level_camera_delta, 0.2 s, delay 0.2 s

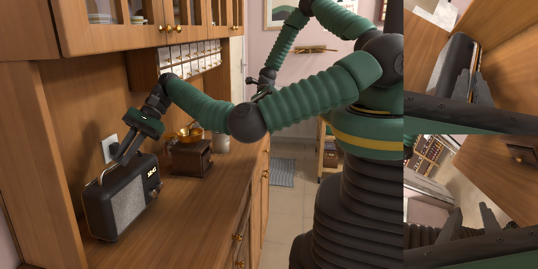R 201 321 1035, -29 52 -80, -59 56 58, 34. L -242 310 707, -53 67 -52, -85 -41 33, 12. Base. Camera 1353, -2 33 94, 100 6 0

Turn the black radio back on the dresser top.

R501500500500500500500 L532495516499537500488 B500500500
